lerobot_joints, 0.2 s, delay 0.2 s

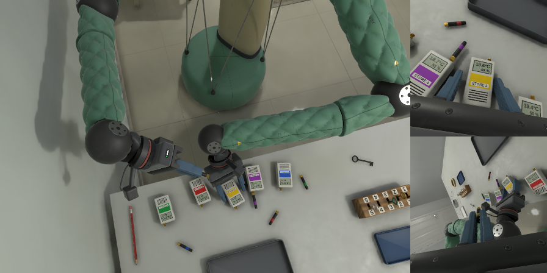R joints 67 -13 -55 61 94 -79 -150, 757 455 271, -39 71 -59, 35 -48 -81, 7. L joints 37 65 -56 112 25 -98 -71, 694 550 19, 26 63 -74, 93 -37 0, 60. Torso joints 648. Camera 845 559 923, -25 -21 -95, -65 76 0
{"right_j1.pos": 66.7, "right_j2.pos": -12.5, "right_j3.pos": -55.4, "right_j4.pos": 61.3, "right_j5.pos": 93.6, "right_j6.pos": -78.7, "right_j7.pos": -150.5, "right_grip.pos": 6, "left_j1.pos": 36.8, "left_j2.pos": 64.7, "left_j3.pos": -55.6, "left_j4.pos": 111.8, "left_j5.pos": 24.8, "left_j6.pos": -98.1, "left_j7.pos": -70.5, "left_grip.pos": 54, "t1.pos": 647.6}

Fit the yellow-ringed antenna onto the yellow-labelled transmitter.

{"right_j1.pos": 66.7, "right_j2.pos": -12.5, "right_j3.pos": -55.4, "right_j4.pos": 61.3, "right_j5.pos": 93.6, "right_j6.pos": -78.7, "right_j7.pos": -150.5, "right_grip.pos": 0, "left_j1.pos": 36.8, "left_j2.pos": 64.8, "left_j3.pos": -55.6, "left_j4.pos": 111.8, "left_j5.pos": 25.0, "left_j6.pos": -98.1, "left_j7.pos": -70.5, "left_grip.pos": 12, "t1.pos": 647.6}
